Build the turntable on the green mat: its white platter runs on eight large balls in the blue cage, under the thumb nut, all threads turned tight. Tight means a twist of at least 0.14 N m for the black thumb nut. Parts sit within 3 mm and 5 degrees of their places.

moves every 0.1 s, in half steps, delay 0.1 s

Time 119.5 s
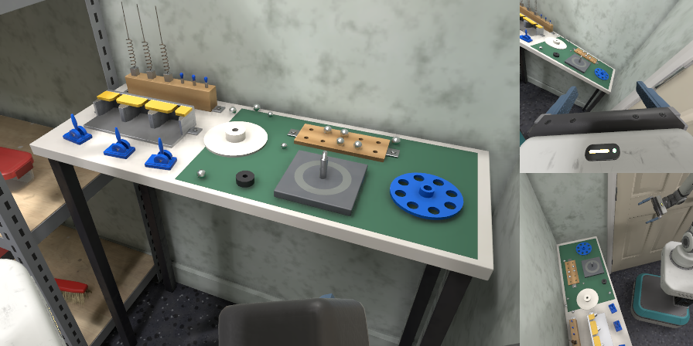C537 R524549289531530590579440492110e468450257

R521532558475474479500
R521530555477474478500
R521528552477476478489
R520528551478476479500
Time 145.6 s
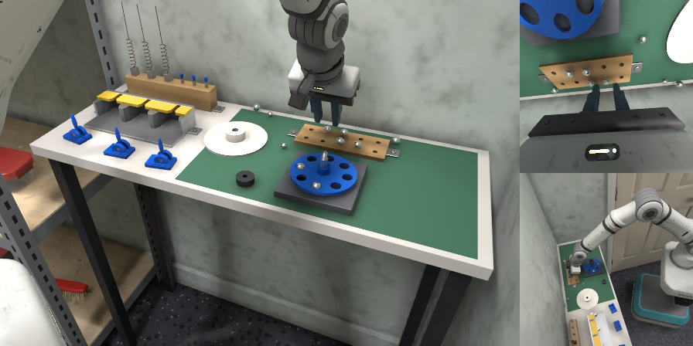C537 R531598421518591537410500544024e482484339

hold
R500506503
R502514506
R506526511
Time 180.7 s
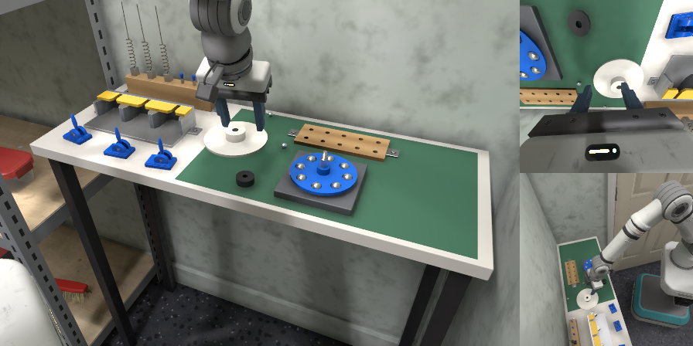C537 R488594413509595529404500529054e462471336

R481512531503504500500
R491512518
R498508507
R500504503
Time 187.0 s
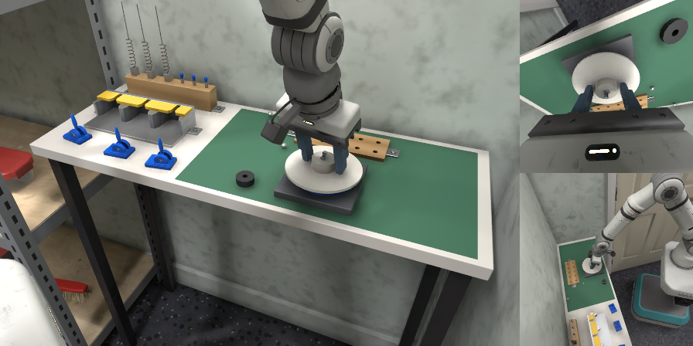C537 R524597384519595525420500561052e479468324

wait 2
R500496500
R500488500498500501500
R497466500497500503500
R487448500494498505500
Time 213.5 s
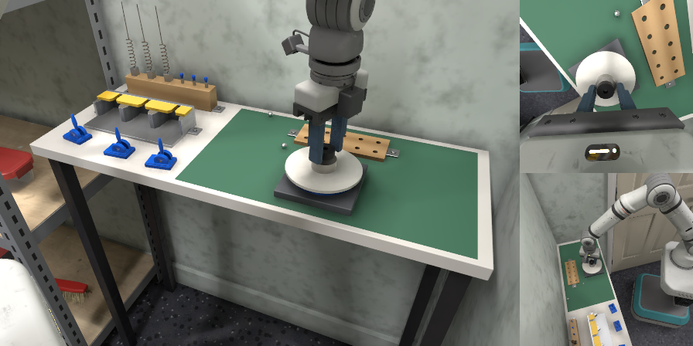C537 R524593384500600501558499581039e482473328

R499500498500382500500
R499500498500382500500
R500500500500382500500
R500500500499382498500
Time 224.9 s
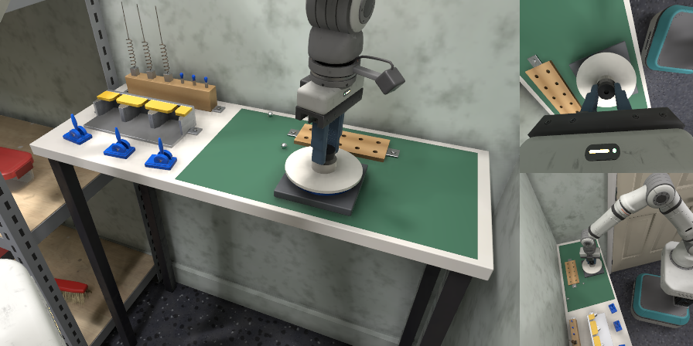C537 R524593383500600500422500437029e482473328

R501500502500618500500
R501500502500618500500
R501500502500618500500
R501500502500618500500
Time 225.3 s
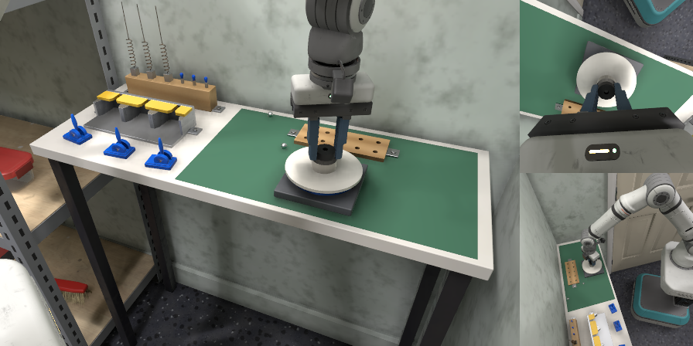C537 R524593383500600500401500515029e482473328

R501500502500618500500
R501500502500618500500
R501500502500618500500
R501500502500618500500
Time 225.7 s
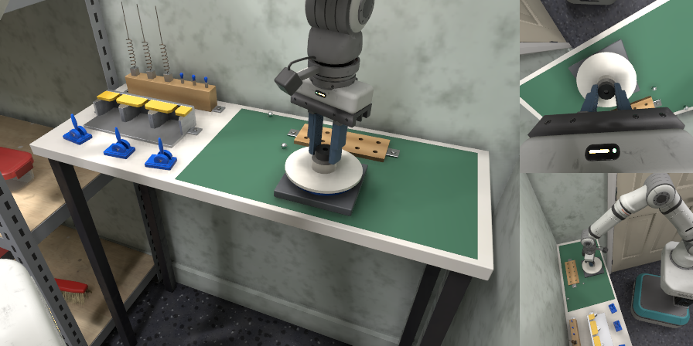C537 R524593383500600501444500583029e482473328

R501500502500618500500
R503500500500618500500
R503500500500618500500
R503500500500610500500
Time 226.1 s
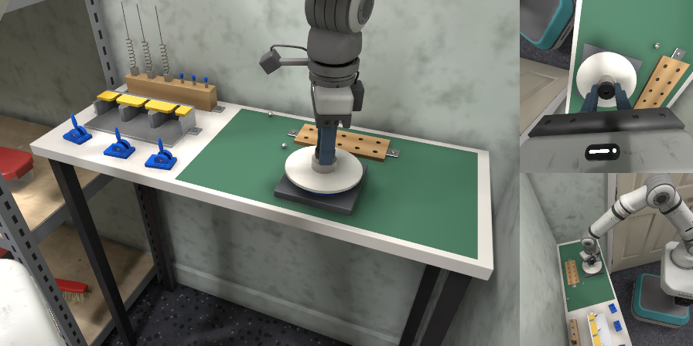C537 R524593384500600501524499597029e482473328

R503500500500596500500
R503500500500580500500
R502500499500568500500
R502500499500556500500
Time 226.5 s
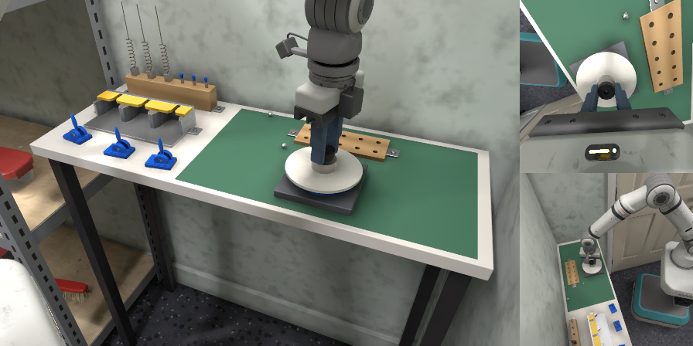C537 R524593384500600501574500568029e482473328

R502500499500546500500
R502500499500532500500
R500500500500518500500
hold
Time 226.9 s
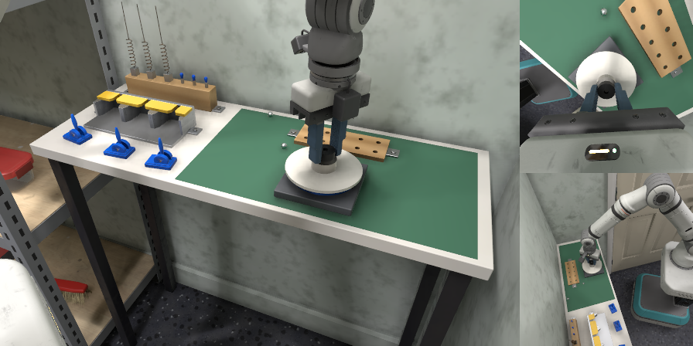C537 R524593383500600500586500550030e482473328

hold
R501500502500504500516
hold
hold
R500500500
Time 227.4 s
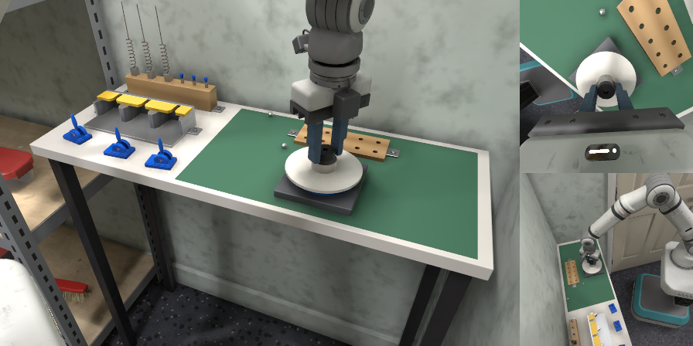C537 R524593384500600500587500549042e482473328

hold
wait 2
R500496500
R500486500
R497460497
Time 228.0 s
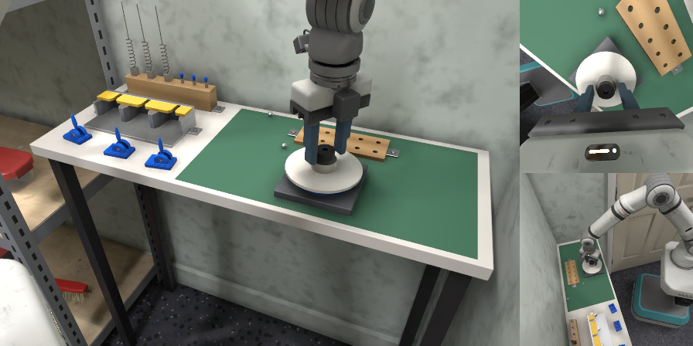C537 R524593384500600500587500549046e482472328

R495434494
R489416486
R484414480
R481428477
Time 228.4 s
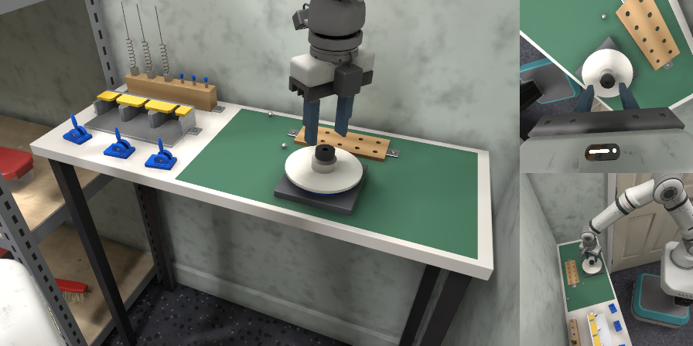C537 R522577381500600501587500549046e476465321

R484446480
R489466486
R492478491
R496490495
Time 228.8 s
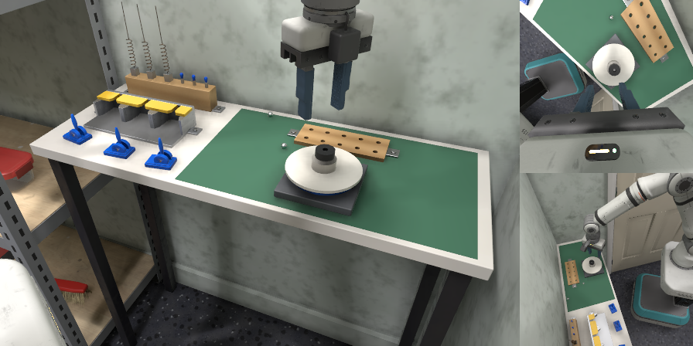C537 R520569378500600501587500549046e472460315

R499496498
R500498500
hold
hold
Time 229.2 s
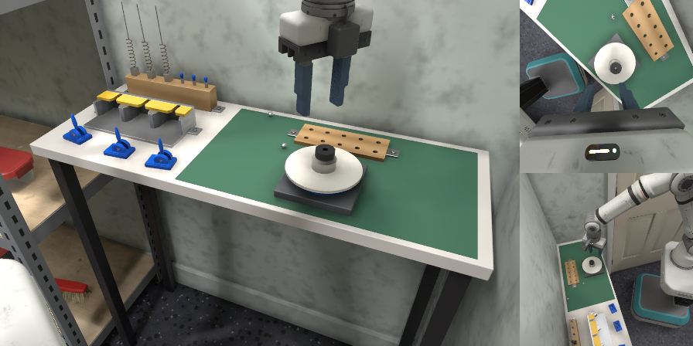C537 R519568378500600500587500549046e472460315

hold
hold
hold
hold
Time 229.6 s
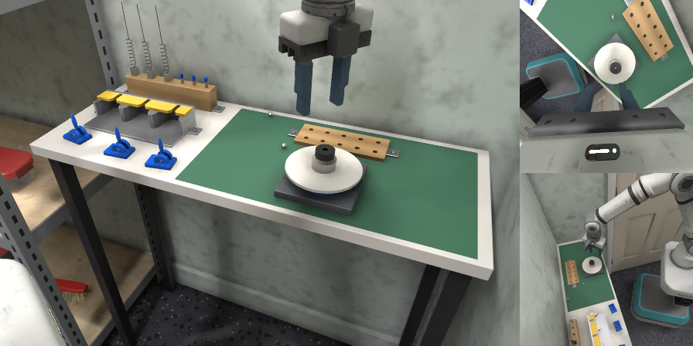C537 R519568378500600500587500549046e472460315

hold
hold
hold
hold
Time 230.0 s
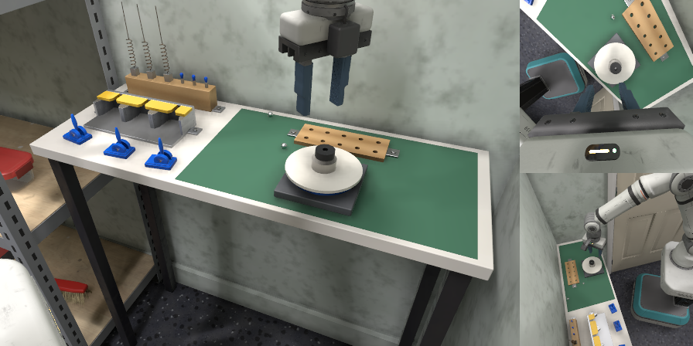C537 R519568378500600500587500549046e472460315

done
